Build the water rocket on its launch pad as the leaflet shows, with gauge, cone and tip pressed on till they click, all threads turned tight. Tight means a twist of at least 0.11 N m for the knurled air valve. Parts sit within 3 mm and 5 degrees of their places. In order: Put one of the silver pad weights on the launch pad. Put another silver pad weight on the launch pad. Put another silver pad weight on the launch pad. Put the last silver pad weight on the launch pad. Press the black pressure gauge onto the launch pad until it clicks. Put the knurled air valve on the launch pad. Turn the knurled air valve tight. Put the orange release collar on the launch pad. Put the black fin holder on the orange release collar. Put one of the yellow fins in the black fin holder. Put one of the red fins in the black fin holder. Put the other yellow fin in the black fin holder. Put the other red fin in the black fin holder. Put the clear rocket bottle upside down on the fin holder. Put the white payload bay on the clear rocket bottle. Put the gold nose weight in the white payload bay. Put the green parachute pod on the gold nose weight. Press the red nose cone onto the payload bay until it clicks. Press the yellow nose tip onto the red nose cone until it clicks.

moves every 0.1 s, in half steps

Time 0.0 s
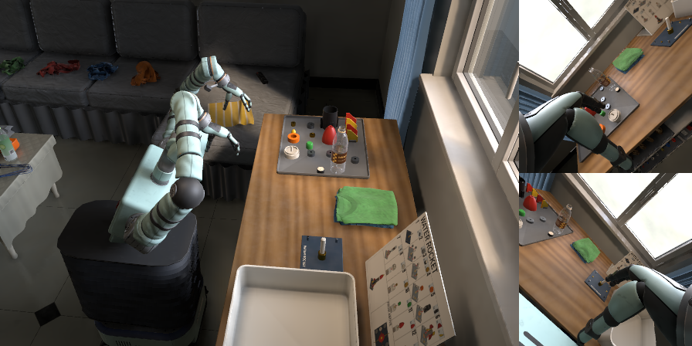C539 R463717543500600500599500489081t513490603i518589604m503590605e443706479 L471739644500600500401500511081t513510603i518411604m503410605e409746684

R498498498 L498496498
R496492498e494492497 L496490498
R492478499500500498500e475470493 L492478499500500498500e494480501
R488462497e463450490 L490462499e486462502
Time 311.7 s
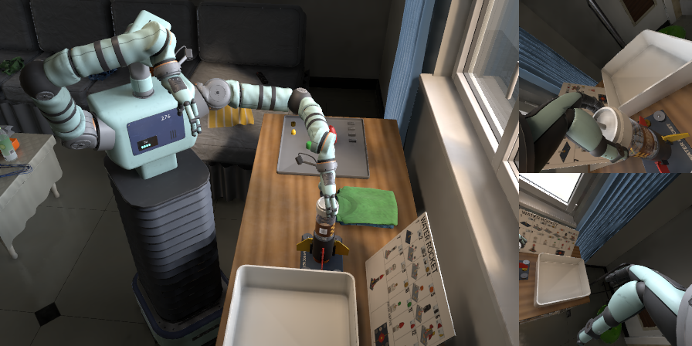C539 R451650483500600500553500415081t513490603i518589604m503590605e366622488 L546745504503600500482500598065t513499605i518422605m504421605e530705599

L496494500t500501500i500499500m500499500
L496492500t500501500i500498500m500498500
L496490500t500502500i500498500m500497500
L498476500t500505500i500494500m500494500
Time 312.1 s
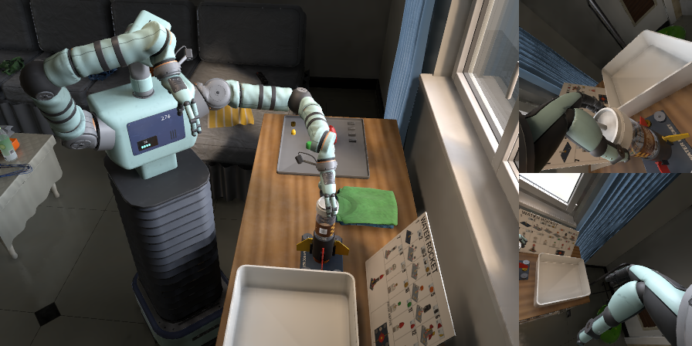C539 R451650483500600500553500415081t513490603i518589604m503590605e366622488 L546744504503600500482500598070t513502605i518419605m504418605e530705599

L498458500t500506500i500493500
L496448500m500496500
L496446502t500502500
L498464502t500501500
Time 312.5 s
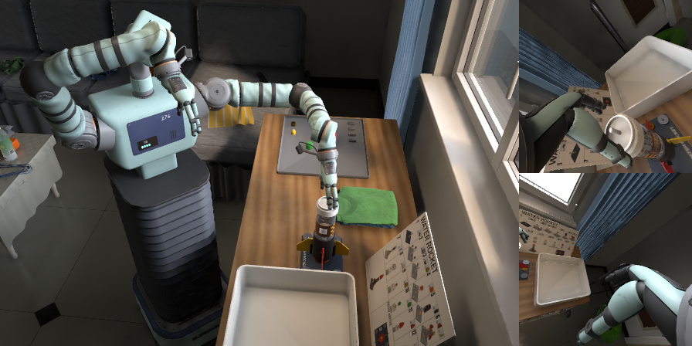C539 R451650483500600500553500415081t513490603i518589604m503590605e366622488 L546734504503600500482501598081t513507604i518413605m503413605e531700599

L498486500
hold
hold
Le500512496
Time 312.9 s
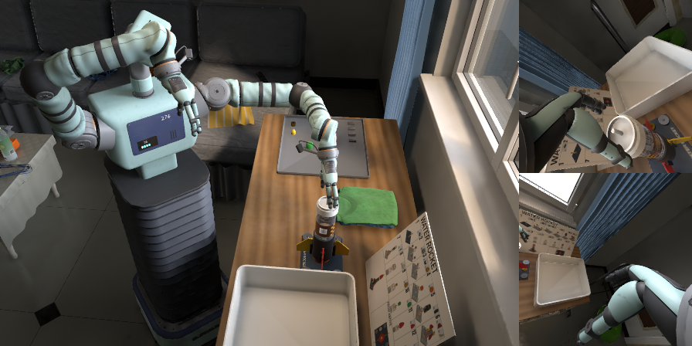C539 R451650483500600500553500415081t513490603i518589604m503590605e366622488 L546733504503600500482500598081t513508604i518413605m503413605e531699599

Le497534490
Le493552484
Le489562481
Le486562475
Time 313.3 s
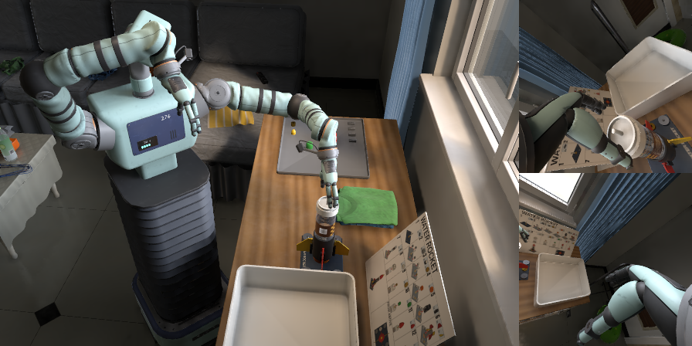C539 R451650483500600500553500415081t513490603i518589604m503590605e366622488 L546733504503600500482501598081t513508604i518413605m503413605e529709596

Le486552475
hold
hold
hold
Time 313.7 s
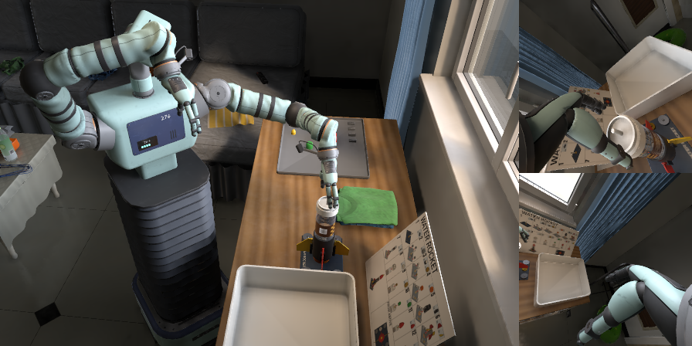C539 R451650483500600500553500415081t513490603i518589604m503590605e366622488 L546734504503600500482500598081t513508604i518413605m503413605e528716594

L517494517500496500500t500496501i500502501m500502500
L536492540500490500500t500491500i500508500m500508500
L540496574500482500500t500488500i500511500m500512500e497494558
L538502602500474500500t500490500i500510500m500512500e489492589
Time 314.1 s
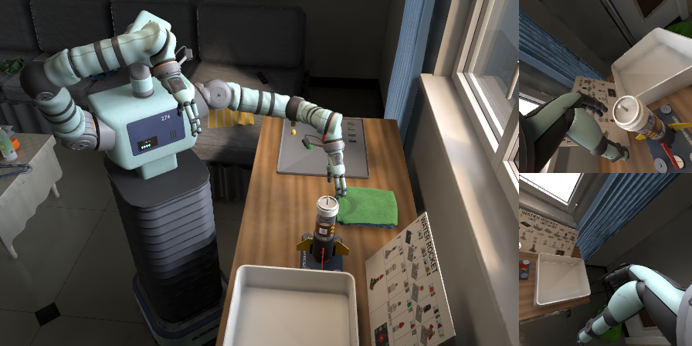C539 R451650483500600500553500415081t513490603i518589604m503590605e366622488 L553733513502600500474500597066t513499605i518421606m504420605e527715602

L529506617500470500500t500490500i500510500m500512500e480486605
L519506623502468500500t500488500i500511500m500512500e470484610
L511510624502468500500t500495500i500510500m500505500e462490602
L507512620502468500500t500497500i500504500m500505500e454500595
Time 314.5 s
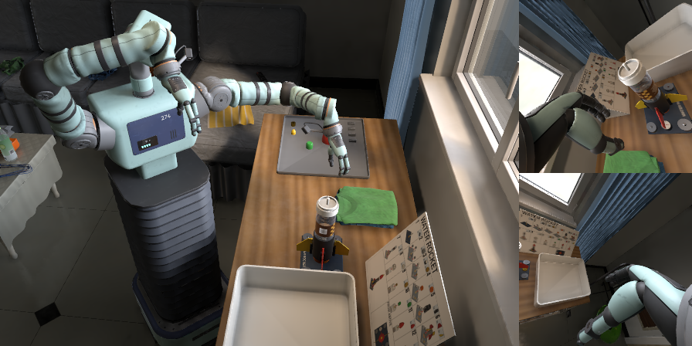C539 R451650483500600500553500415081t513490603i518589604m503590605e366622488 L559736543502600500450501586041t513488605i518435606m504434606e521712626

L505512620502468502500t500497500i500503500e449510583
L505514622502468502500e440522578
L503516622502466500500t500499499i500503499e434524572
L499516624502466500500t500499500i500501500e430524566
